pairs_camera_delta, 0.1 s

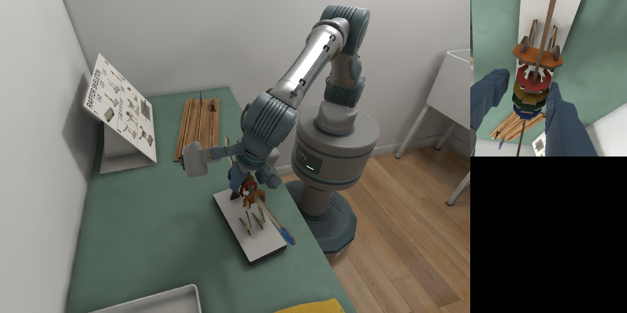R 3 71 663, -23 54 81, -89 21 -40, 60. Camera 649, 0 -75 -66

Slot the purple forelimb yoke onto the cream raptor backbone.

position x=+0 y=+0 z=+0 rotation rx=-0.1 ry=+0.0 rz=+0.0 grip=+6
